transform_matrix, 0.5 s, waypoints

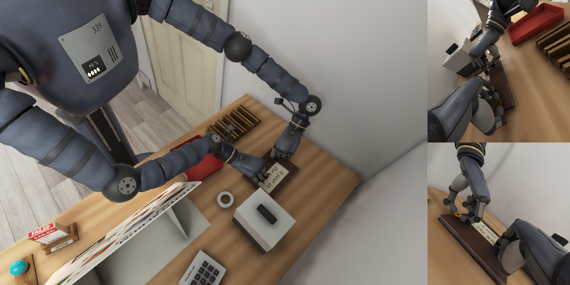R 572 122 21, 52 5 -85, 85 6 52, 0, tips 21 44 80, 17 51 125, 6 44 75, -10 40 66, -22 39 60. L 587 245 14, 0 -1 -100, 14 99 -1, 8, tips 17 -31 107, 18 -62 109, 6 -45 63, -10 -43 56, -22 -42 51. Base. Camera 575 -278 743, -25 51 -82, 87 49 3
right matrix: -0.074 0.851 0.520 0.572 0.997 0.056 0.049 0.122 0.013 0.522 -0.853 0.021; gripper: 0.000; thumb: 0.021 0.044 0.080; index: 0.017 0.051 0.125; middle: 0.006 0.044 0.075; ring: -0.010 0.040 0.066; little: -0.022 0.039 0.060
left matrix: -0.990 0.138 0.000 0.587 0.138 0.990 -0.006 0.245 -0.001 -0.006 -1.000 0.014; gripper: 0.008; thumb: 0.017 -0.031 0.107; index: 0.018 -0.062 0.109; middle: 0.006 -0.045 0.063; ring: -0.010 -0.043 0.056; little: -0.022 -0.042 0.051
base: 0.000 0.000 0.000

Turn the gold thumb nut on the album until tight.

right matrix: -0.074 0.863 0.500 0.573 0.997 0.066 0.035 0.117 -0.002 0.501 -0.866 0.004; thumb: 0.021 0.045 0.080; index: 0.017 0.048 0.123; middle: 0.006 0.044 0.074
left matrix: -1.000 0.023 0.000 0.588 0.023 1.000 -0.001 0.246 0.000 -0.001 -1.000 0.011; gripper: 0.014; thumb: 0.017 -0.026 0.108; index: 0.020 -0.066 0.109; middle: 0.006 -0.044 0.064; little: -0.021 -0.041 0.051
